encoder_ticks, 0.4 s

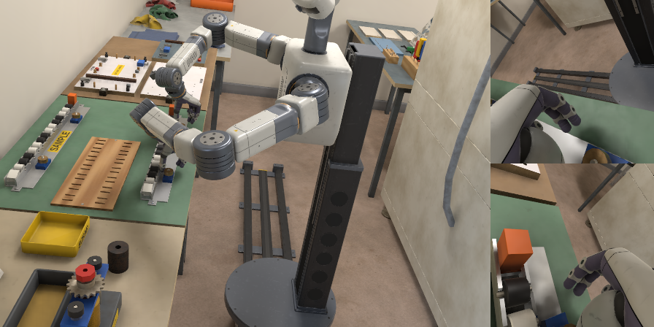R joints 96 30 -115 99 104 -103 -162, 450 -199 27, 0 0 -100, -67 -74 0, 48, tips 20 12 125, 24 75 126, 6 74 126, -10 40 66, -21 39 60. L joints 74 45 -84 98 115 -80 -83, 447 141 27, 1 0 -100, 66 75 0, 50, tips 10 -9 125, 23 -74 125, 6 -74 125, -10 -40 66, -21 -39 60. Torso joints 673. Base. Camera 301 1511 813, -5 -88 -48, -99 -1 12
3146,2388,745,3172,3232,874,210,48,20,12,125,24,75,126,6,74,126,-10,40,66,-21,39,60,2891,2558,1094,3161,3351,1137,1103,50,10,-9,125,23,-74,125,6,-74,125,-10,-40,66,-21,-39,60,673,0,0,2048

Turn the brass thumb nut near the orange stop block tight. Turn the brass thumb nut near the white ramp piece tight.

3139,2379,753,3211,3245,878,258,35,16,24,124,24,74,125,6,74,125,-10,40,66,-21,39,60,2878,2603,1098,3212,3349,1143,1107,35,14,-25,123,23,-74,125,6,-74,125,-10,-41,66,-21,-39,60,673,0,0,2047
